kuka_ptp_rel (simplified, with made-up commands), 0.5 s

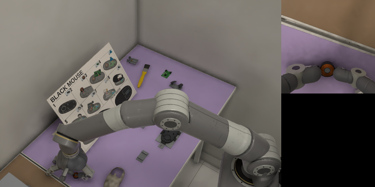R joints -15 49 -6 77 -11 60 -7, 720 128 14, 5 0 -100, 100 -2 5, 17, tips 0 -23 158, 30 107 170, 0 18 161, -30 107 170. Torso joints 675. Base. Camera 285 685 1220, 19 -65 -74, -96 -28 0

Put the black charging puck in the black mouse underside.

PTP_REL {A1 0.26, A2 -12.65, A3 -1.17, A4 17.17, A5 1.42, A6 -5.24, A7 2.56}
GRIP(2.7)
SET_index({index_x 0.0, index_y -4.1, index_z 1.9})
SET_ring({ring_x 0.0, ring_y -4.4, ring_z 1.9})
